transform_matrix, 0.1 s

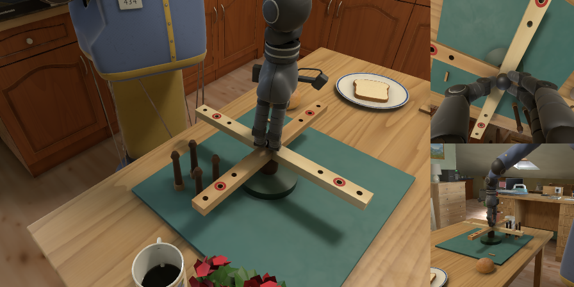R 716 110 138, 1 0 -100, 69 -72 0, 18, tips 0 -21 176, 15 19 178, -15 20 178. Camera 1164 -199 577, -70 28 -65, 39 92 -2
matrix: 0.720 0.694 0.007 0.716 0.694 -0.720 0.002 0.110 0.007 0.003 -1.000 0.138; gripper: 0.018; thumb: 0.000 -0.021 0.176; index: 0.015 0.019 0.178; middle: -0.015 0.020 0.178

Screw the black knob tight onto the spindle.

matrix: 0.951 0.309 -0.001 0.717 0.309 -0.951 0.004 0.111 0.000 -0.004 -1.000 0.139; gripper: 0.003; thumb: 0.000 -0.007 0.170; index: 0.015 0.008 0.174; middle: -0.015 0.009 0.174
